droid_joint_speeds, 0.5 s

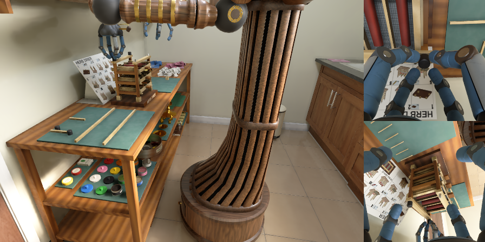R joints 88 86 -67 119 105 -99 -72, 517 -458 1178, 12 23 -97, -28 94 19, 140, tips 0 -80 179, 79 0 179, 0 79 179, -79 0 179. L joints 13 92 -82 85 90 -98 22, 698 -75 1100, 0 0 -100, -64 76 0, 29, tips 0 24 178, 24 0 179, 0 -25 179, -24 0 179. Torso joints 335. Base. Camera 165 1143 1302, 10 -89 -44, -99 -11 0

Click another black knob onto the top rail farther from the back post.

[0.00, 0.00, -0.01, 0.00, -0.01, 0.00, 0.00, 0.28, 0.000, 0.000, 0.000, 0.000, 0.000, 0.000, 0.000, 0.000, 0.000, 0.000, 0.000, 0.000, 0.37, 0.00, 0.03, 0.32, 0.05, -0.02, -0.09, 0.85, 0.000, 0.000, 0.000, 0.000, 0.000, 0.000, 0.000, 0.000, 0.000, 0.000, 0.000, 0.000, 0.003, 0.000, 0.000, 0.000]
